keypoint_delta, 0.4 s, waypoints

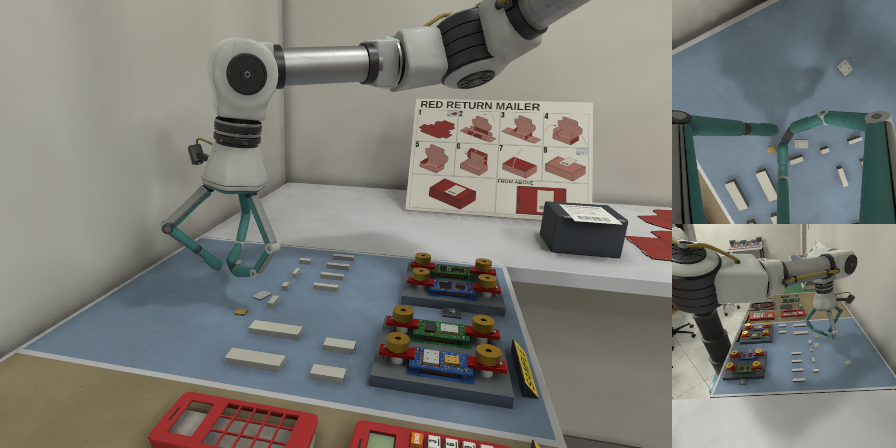R -152 275 590, -13 99 4, 90 10 41, 21, tips 0 -15 165, 15 7 167, -17 8 167. Base. Camera 298, 0 30 95, 100 -2 0

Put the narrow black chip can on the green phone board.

R572475520534505485488499494t500500500i495500498m504500498 B501501500
